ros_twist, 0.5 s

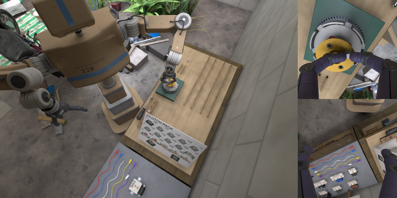R 340 -227 1274, 0 0 -100, 0 100 0, 126, tips 0 -74 146, 0 74 147. L 285 405 956, 0 0 -100, -55 -84 0, 4, tips 0 12 130, 0 -9 131. Base. Camera 715 34 1961, -35 16 -92, 49 87 -4

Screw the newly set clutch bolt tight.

right_twist: {linear: {x: 0.000, y: 0.000, z: 0.000}, angular: {x: 0.00, y: 0.00, z: 0.00}}
right_gripper: {position: 0.126}
right_thumb: {thumb_x: 0.000, thumb_y: 0.000, thumb_z: 0.000}
right_index: {index_x: 0.000, index_y: 0.000, index_z: 0.000}
left_twist: {linear: {x: -0.001, y: 0.001, z: 0.000}, angular: {x: 0.00, y: 0.01, z: 0.00}}
left_gripper: {position: 0.000}
left_thumb: {thumb_x: 0.000, thumb_y: 0.014, thumb_z: 0.008}
left_index: {index_x: 0.000, index_y: -0.022, index_z: 0.016}
cmd_vel: {linear: {x: 0.000, y: 0.000}, angular: {z: 0.000}}
